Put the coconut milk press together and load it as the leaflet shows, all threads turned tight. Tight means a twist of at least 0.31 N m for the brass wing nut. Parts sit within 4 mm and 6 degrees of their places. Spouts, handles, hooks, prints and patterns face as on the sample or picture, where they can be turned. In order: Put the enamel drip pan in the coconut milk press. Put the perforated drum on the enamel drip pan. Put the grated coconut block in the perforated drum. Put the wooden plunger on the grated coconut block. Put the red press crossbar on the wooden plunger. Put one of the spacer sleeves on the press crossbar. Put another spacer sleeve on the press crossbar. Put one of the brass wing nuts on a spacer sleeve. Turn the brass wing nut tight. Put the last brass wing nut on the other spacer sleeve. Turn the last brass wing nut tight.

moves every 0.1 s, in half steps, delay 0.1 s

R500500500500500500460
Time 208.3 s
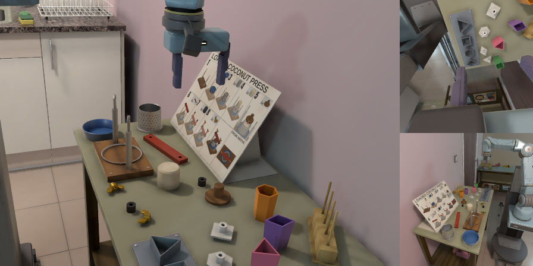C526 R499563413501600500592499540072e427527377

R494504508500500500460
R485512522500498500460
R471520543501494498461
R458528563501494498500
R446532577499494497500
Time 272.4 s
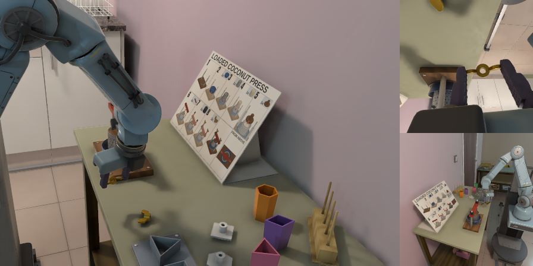C526 R468634448484597519426501432046e439530393

R508400496475488473500
R507406500476488474500
R506414509477486473500
R504430522477486473500
R503448538478486471500
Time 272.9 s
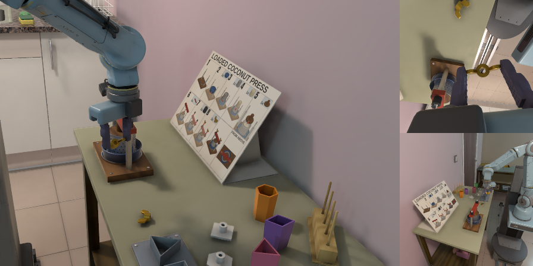C526 R469608448507600495436501423046e412520403

R503470553480486472500
R500482565481486471500
R500492572481486471500
R501494578481486471500
R500496579482486469500
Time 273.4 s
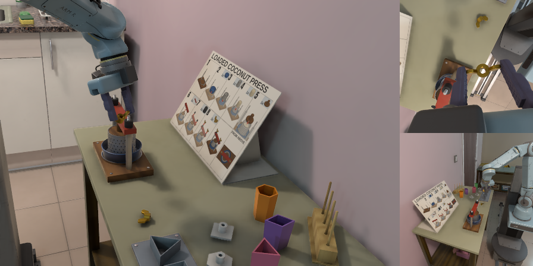C526 R469599463535591478446500416046e416521409

R499498577483486467500
R500498565485486468500
R500502553487486469500
R499510545489488473500e529524551
R498520542491492477500e533528548
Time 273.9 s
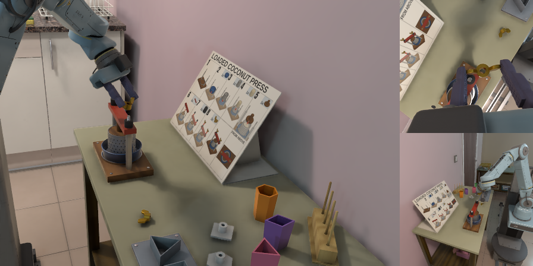C526 R469599482564571471458500409046e429528427

R500530532492494483500e531528543
R499530519495494487500e529526532
R500520507498496492500e520516516
R499508502499498497500
hold
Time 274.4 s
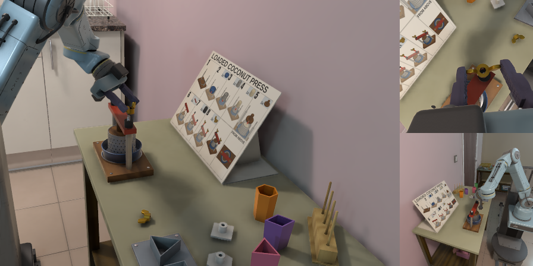C526 R469605488574561471463500407046e435534434

hold
R497504498502500501500
R492510497
R494512498502500501500
R498514499
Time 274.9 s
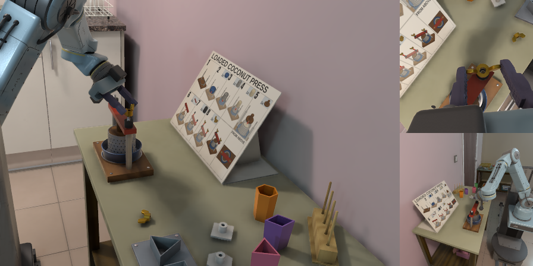C526 R468607488574561471463501407046e435534434

R500512500
R500510500
R500506500
hold
hold
R500502500500500500517
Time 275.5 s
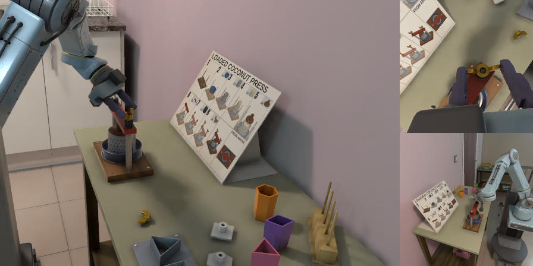C526 R468609488574561471463501407046e437535435

hold
hold
hold
hold
hold
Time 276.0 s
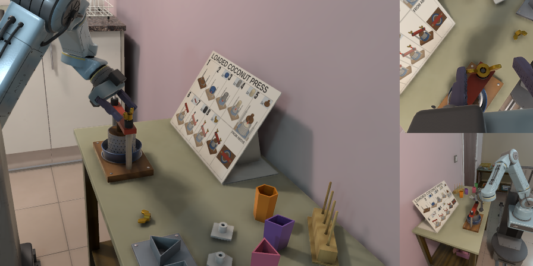C526 R468609488574561472463501407063e437535435

R502500501502500504500
R504498505505500511500
R503498507508500520500
R502500504510500528500
R502502501511500534500
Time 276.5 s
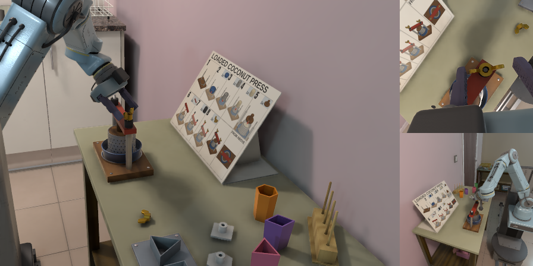C526 R468609489566570475463501407063e439535432

R502502501514498536500
R500500500514498536500
R500500500513500535500
R500500500513500535500
R500500500513498535500
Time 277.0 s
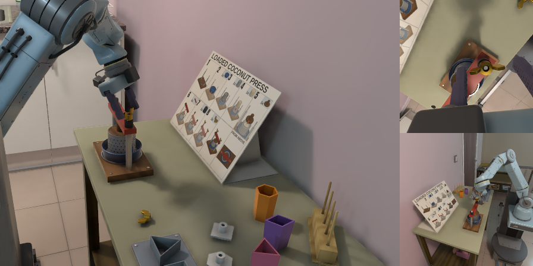C526 R468610490536592487464501407063e448537419

R500500500513498535500
R499500502513500535500
R497498501513500535500
R497498501512500532500
R500500500509500523500
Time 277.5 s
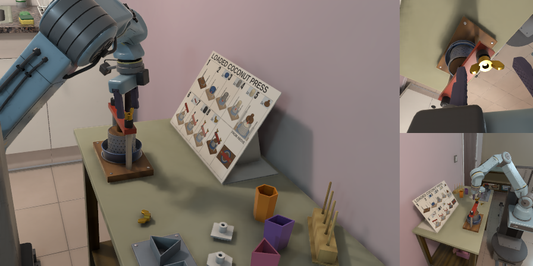C526 R468609490508600498464501407063e457542412

R500500500503498509500
hold
R500500500500500500500
hold
R509502497500500500503
R524504492
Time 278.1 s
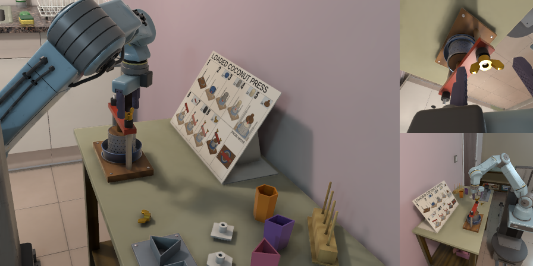C526 R468609490500600500465501406063e460545410

R527504477
R516502458
R497498450498496499500
R480498455498492499500
R465500467500490500500
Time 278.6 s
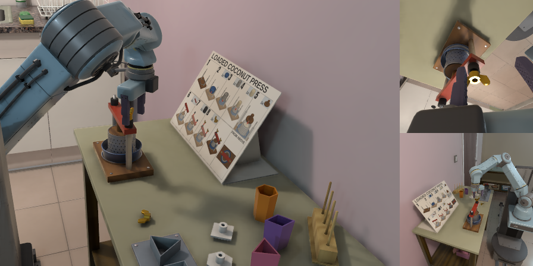C526 R472610482501600500466500406066e460544403

R457500478500488500500
R455498499500488500500
R459498518500488500500
R472500531499488502500
R491502542499488502500
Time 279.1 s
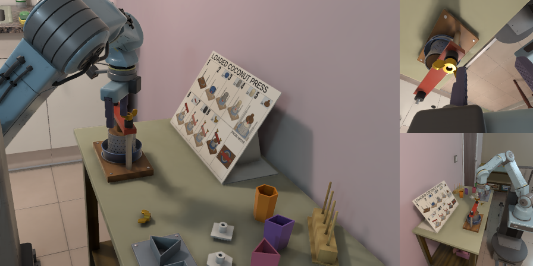C526 R461610479501600500476500403066e456541399

R512502539500488500500
R530502530500488500500
R543502512500490500500
R546502492502488501500
R537500474502488501500
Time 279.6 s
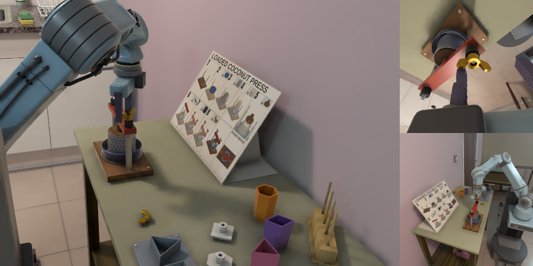C526 R465610487500600499487499401066e459544407

R521500461501490498500e504502462
R498500460499490497500
R479500464500488500500
R463498480500488500500
R456498497500488500500
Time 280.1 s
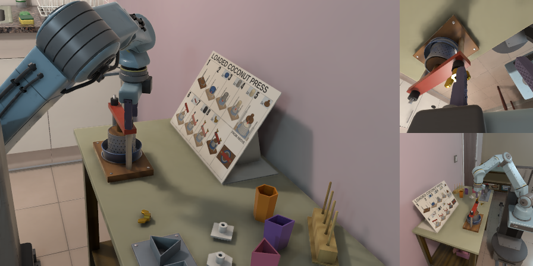C526 R468610478500600500498500400066e460544398

R459500518500488500500
R475502534500488500500
R494502542499488502500
R515502539499488502500
R533502527500488500500
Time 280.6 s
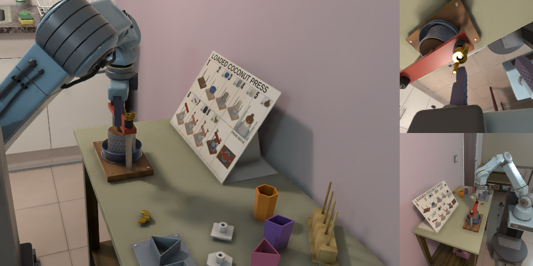C526 R460610483500600500510500400066e459544403

R544502510501488498500
R544500491501490498500
R535500473500490500500e511508473
R514500461500488500500
R494500459500488500500
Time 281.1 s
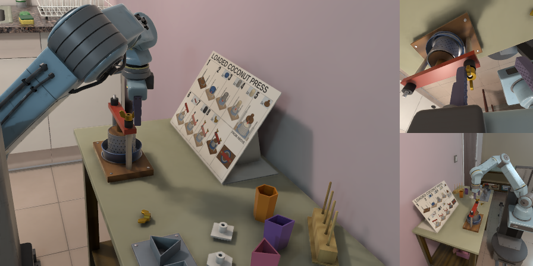C526 R470610484500600500521500402066e463547404

R475498466500488500500
R462498482500488500500
R457500500500488500500
R462500520500488500500
R479500534500488500500
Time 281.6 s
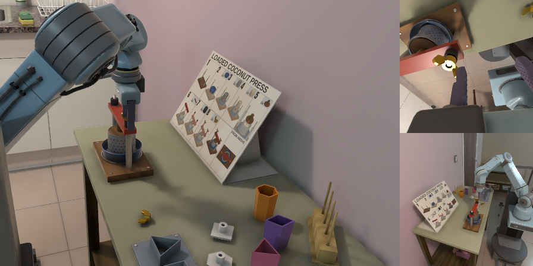C526 R463610478501600500532500405066e460545397

R499502540500490500500
R511502537500492500500
R518502524
R514500512
R507500504500500500500
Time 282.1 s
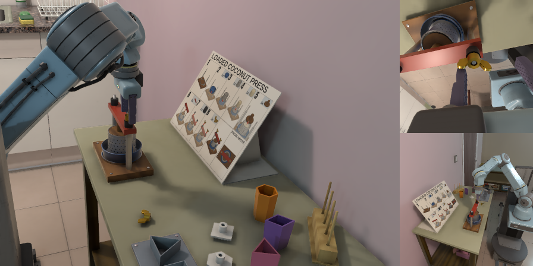C526 R463610486501600500540500408066e462546406

R502500501
hold
hold
R513502502500496500500
R525502502500494500500e513514502
R532502495500494500500
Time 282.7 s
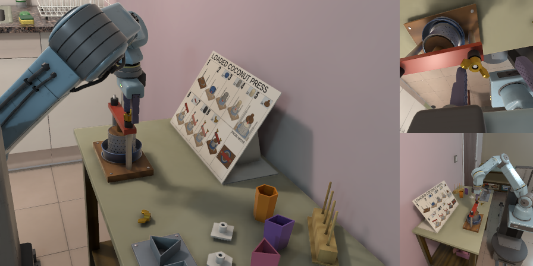C526 R465610487501600500541500409066e462547407

R531502482500494500500
R522500471500494500500
R510500463500494500500
R491500463500494500500
R477500470500494500500
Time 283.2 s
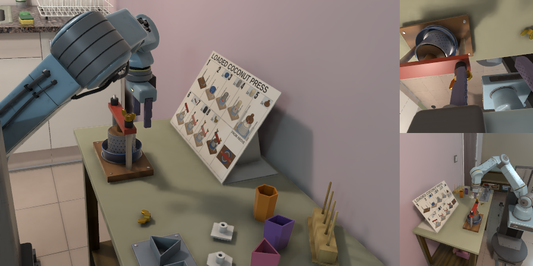C526 R471611480500600500547500412066e463548399

R465498484500494500500
R462498496500494500500
R465500513500492500500
R473502525500492500500
R488502535499494502500
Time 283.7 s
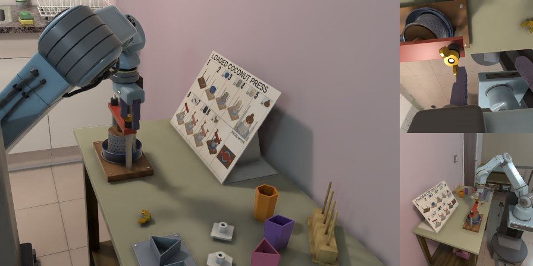C526 R463611478501600500552500414066e461546398

R503500538499494502500
R513500531500496500500
R515502520500502500464
R514502512500516500500e508508510
R510504507501532498500
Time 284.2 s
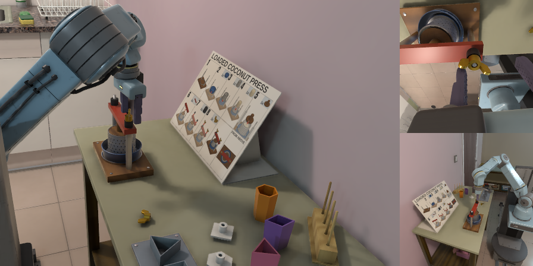C526 R463611486500600499555499416065e463547406

R509504504501538498500
R512504503500538500500
R511504502500540500497
R509504501501540498500
R507504500501542498500
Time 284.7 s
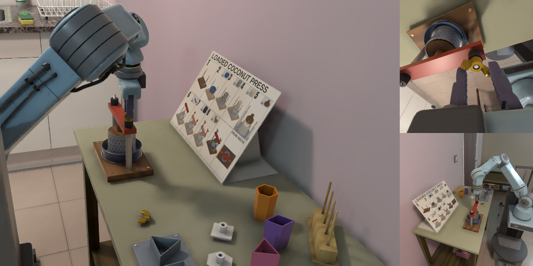C526 R464611487500600500525500403031e462547407

R507504500500542500500
R507504500500542500500
R507504497500544500500
R507504497500544500500
R507504497500544500500
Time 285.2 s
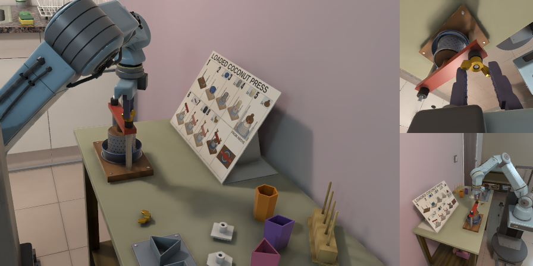C526 R465611487500600500487500401031e460544408

R504504498500532500500
R504504498
hold
hold
R503492502500504500533e501502498
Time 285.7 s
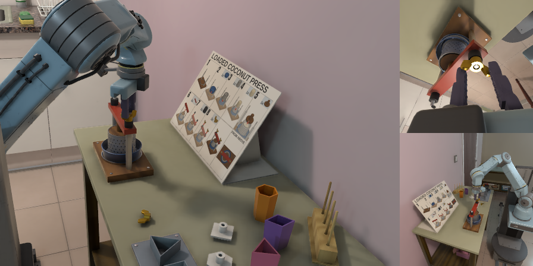C526 R466611487500600500474500403031e459544408

R503476502500500500500e497498498
R507454490499500497500
R508446470497500493500
R514464440498498489500
R518490416497496483500
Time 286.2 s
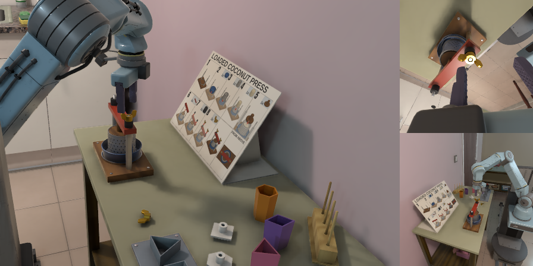C526 R468602481505600499477500403064e453539402

R518506401496494481500e457472420
R517518403497492479500e457478420
R518534409497490479500e460486430
R514550415496492478500e467492442
R511568433496494481500e485500461
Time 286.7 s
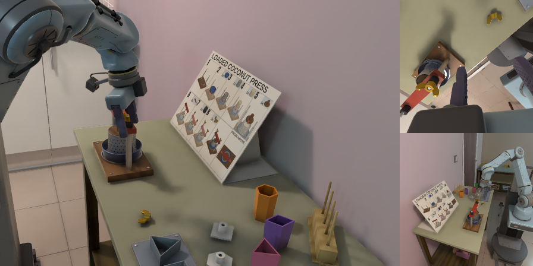C526 R472607457522597497484500401064e443534385

R507582450497494483500e502506482
R505592465498494484500e519510503
R504598476498496484500e533516520
R504596483497496486500e546522531
R506586487499496487500
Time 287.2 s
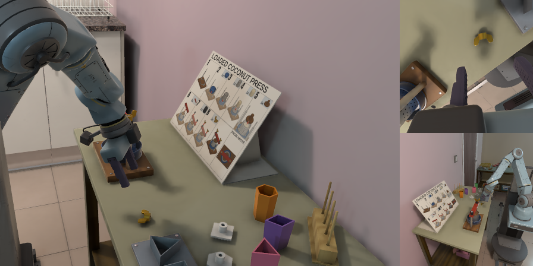C526 R474632445538593496489500401064e446536381

R510564492499498490500
R511542498500500493500
R507518500
hold
R500500500
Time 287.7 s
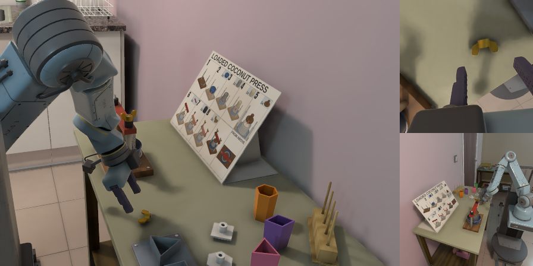C526 R476644444544590496490500400064e456542387

R500500500
R501502498
R505512496
R511526495497502501500
R516536494
R519538493
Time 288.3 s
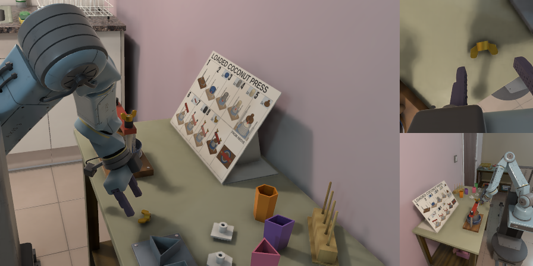C526 R478647443544590495490499401064e459545388

R516534491
R512526493
R507516497
R504508498500500500478
hold
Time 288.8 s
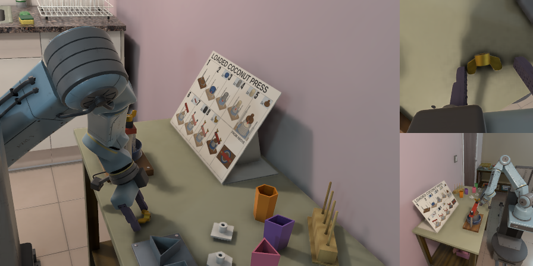C526 R482655441544590494489499401064e466551388

R499500497
hold
hold
R500498500500500500493
hold
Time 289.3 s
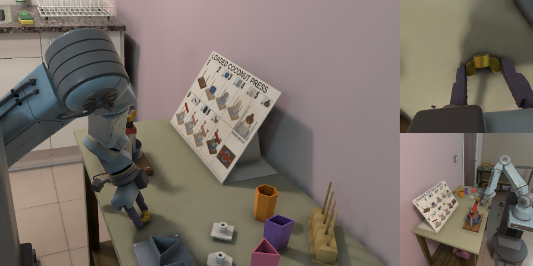C526 R482656441544590494489499401046e466552387

hold
hold
R500484500
R499464502
R496454509500502507500
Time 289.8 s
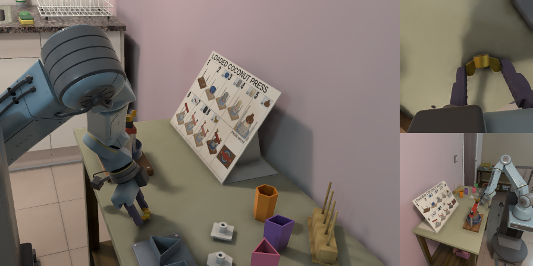C526 R482653441544590494489499401046e465550387

R492450519500502517500
R490440525502500523500
R485432529502500526500e464474485
R484424535503500531500e466474494
R483416539504500534500e475480498
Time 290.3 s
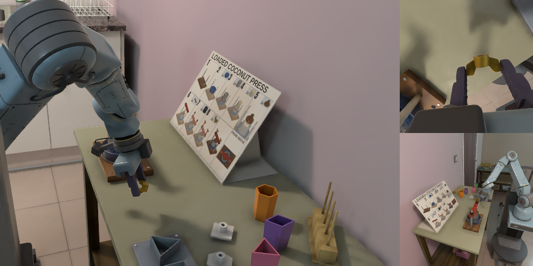C526 R478637447526596496488499401046e455542384

R481408543504500537500
R478404543503500538500
R479408546502500540500
R479422549503500538500
R479432553503500538500e536524529
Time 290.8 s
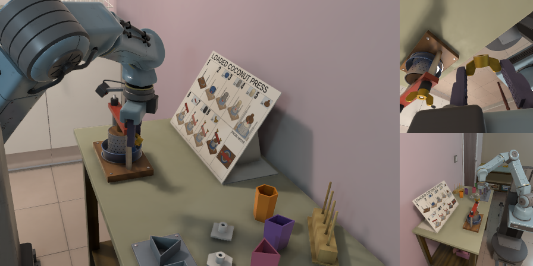C526 R472609461488599500489499401045e454540386

R474442560503500538500
R473454569503502538500
R469468578503502538500
R467482584502500540500
R466494586503500538500
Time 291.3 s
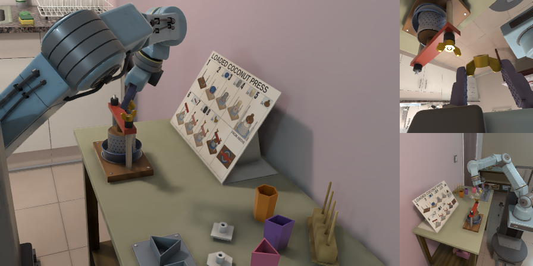C526 R465598479458590504489499401045e463547397

R468502587503502538500
R469506583503502538500
R469510585503500538500
R467514589504500537500
R466518590504502537500
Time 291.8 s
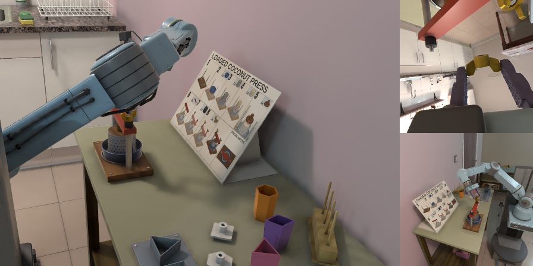C526 R456599505426566507489498401045e476567423

R468522587504502537500
R472522578504502534500
R479516556502502526500
R489510534503502517500
R497504515
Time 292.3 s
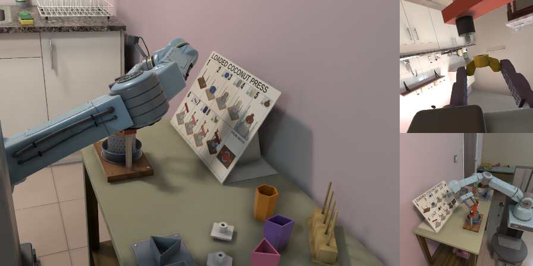C526 R449603523411545509489498401045e479581438

R499500502
hold
hold
R498510503503498499500
R496520507506500499500
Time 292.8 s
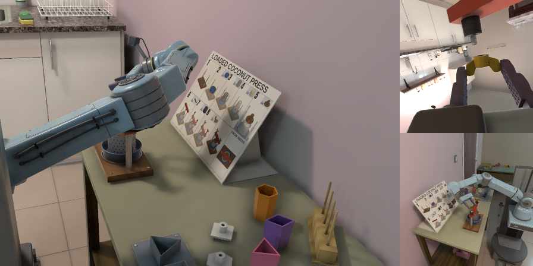C526 R449603524411544510489499401045e479583439

R496520507504500501500e507520500
R499514502
R500514500
R500512500
R500508500
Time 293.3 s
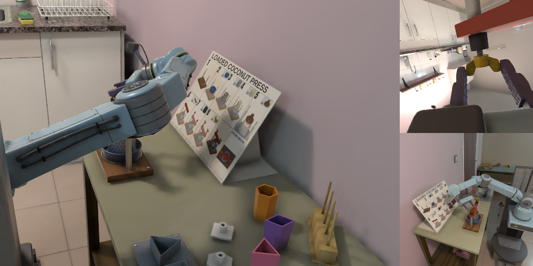C526 R449608525411543511489502401046e480587439

hold
hold
R500502500501500498517
hold
R501502498500500500500
R499500497
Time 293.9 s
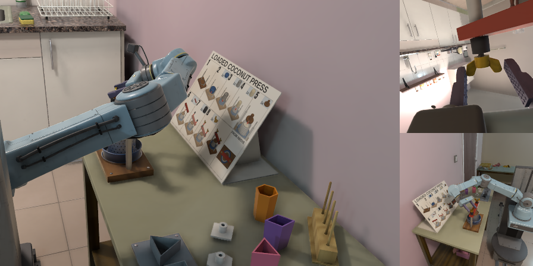C526 R449609525411544511489502401057e480587439

hold
hold
R500500500499500494500
R501500506498500489500
R500500507496500481500
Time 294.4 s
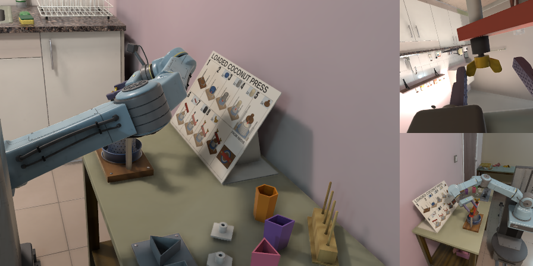C526 R449609525412546511489502401063e480587439

R501502506497500472500
R499502502496500466500
R500502500496500463500
R502502501496500463500
R502502501496500466500
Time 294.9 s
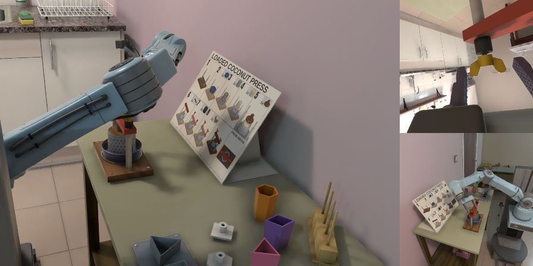C526 R449609526429569509489502401063e474576441

R502502501496500466500
R502500501496500463500
R502500501496500463500
R502502501496500466500
R503500499496500466500
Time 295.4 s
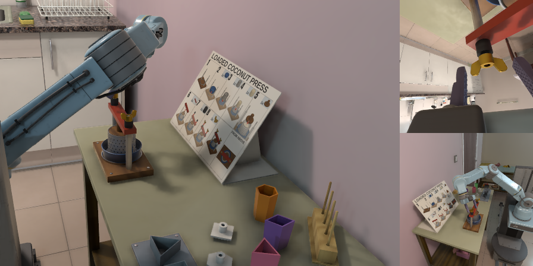C526 R449610526458591506489501401063e464562443

R502500501496500463500
R502498501496500463500
R504498501496500463500
R504498501496500466500
R502498501497500469500
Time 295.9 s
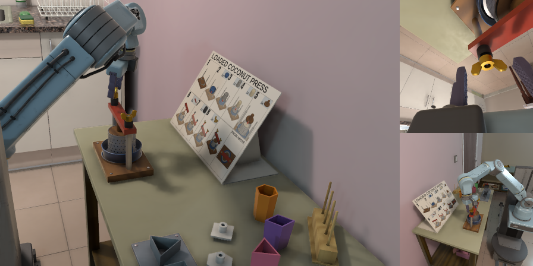C526 R450609526491600502490501401063e453552445

R502498501497500479500
R500498500498500489500
hold
hold
hold
